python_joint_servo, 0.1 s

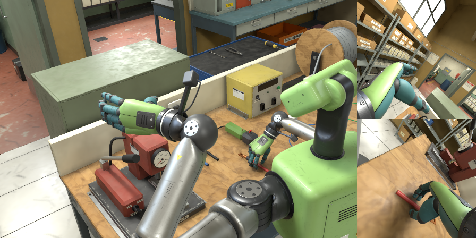R joints 45 28 -39 74 -100 83 98, 580 -153 16, 15 4 -99, -23 97 0, 31, tips 15 24 124, 24 70 125, 6 69 125, -10 40 66, -22 39 60. L joints 88 111 -3 134 80 -94 118, 230 439 666, 98 -8 -18, -12 -97 -23, 96, tips 15 12 123, 21 -106 124, 4 -106 125, -13 -107 122, -28 -104 102. Camera -529 590 1055, 81 -28 -51, -37 -92 -8
right.servo_j([0.778, 0.490, -0.679, 1.286, -1.744, 1.454, 1.714])
right.gripper.move(0.031)
right.move_thumb(0.015, 0.024, 0.124)
right.move_index(0.024, 0.070, 0.125)
right.move_middle(0.006, 0.069, 0.125)
right.move_ring(-0.010, 0.040, 0.066)
right.move_little(-0.022, 0.039, 0.060)
left.servo_j([1.528, 1.942, -0.049, 2.334, 1.391, -1.635, 2.053])
left.gripper.move(0.096)
left.move_thumb(0.015, 0.012, 0.123)
left.move_index(0.021, -0.106, 0.124)
left.move_middle(0.004, -0.106, 0.125)
left.move_ring(-0.013, -0.107, 0.122)
left.move_little(-0.028, -0.104, 0.102)

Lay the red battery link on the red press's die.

right.gripper.move(0.025)
right.move_thumb(0.015, 0.027, 0.124)
right.move_index(0.024, 0.066, 0.125)
right.move_middle(0.006, 0.066, 0.125)
right.move_ring(-0.010, 0.041, 0.066)
right.move_little(-0.021, 0.039, 0.059)
left.servo_j([1.543, 1.927, -0.075, 2.305, 1.415, -1.623, 1.976])
left.gripper.move(0.095)
left.move_thumb(0.015, 0.006, 0.124)
left.move_index(0.021, -0.100, 0.125)
left.move_middle(0.004, -0.100, 0.125)
left.move_ring(-0.013, -0.100, 0.122)
left.move_little(-0.028, -0.099, 0.105)
